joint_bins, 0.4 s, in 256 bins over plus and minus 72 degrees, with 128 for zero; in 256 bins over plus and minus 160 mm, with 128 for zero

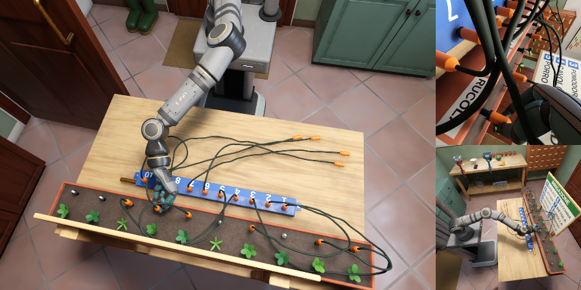R joints -20 77 -60 64 -41 -50 15, 755 -50 124, 78 -33 -52, 40 92 2, 2, tips 11 31 104, 13 52 105, 6 38 53. Torso joints 577. Base. Camera 871 182 892, -40 -13 -91, -21 98 -4

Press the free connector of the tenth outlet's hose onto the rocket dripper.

128 128 128 128 128 128 128 25 127 120 129 127 135 129 128 128 128 128 128 128 128
